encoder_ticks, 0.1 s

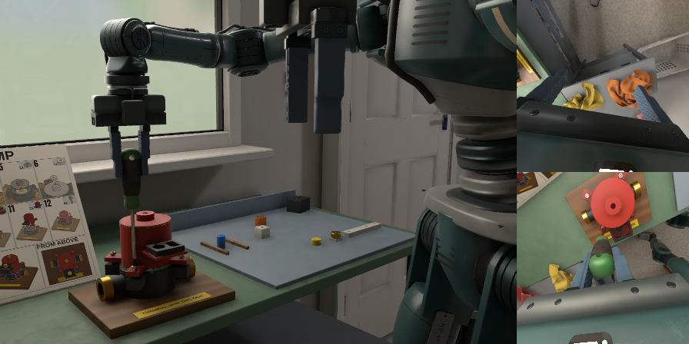R joints 79 21 -80 71 78 -92 -60, 554 -109 254, 0 0 -100, -95 -32 0, 31. L joints 102 72 -90 127 100 -97 56, 345 282 365, 0 0 -100, 0 100 0, 110. Torso joints 493. Base. Camera 451 739 393, -12 -98 -17, -99 13 0
2946,2288,1138,2856,2938,1002,1365,31,3213,2867,1024,3496,3188,945,2685,110,493,0,0,2048

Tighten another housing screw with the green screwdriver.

2935,2284,1154,2848,2923,995,1700,22,3212,2867,1023,3496,3187,946,2685,110,494,0,0,2048
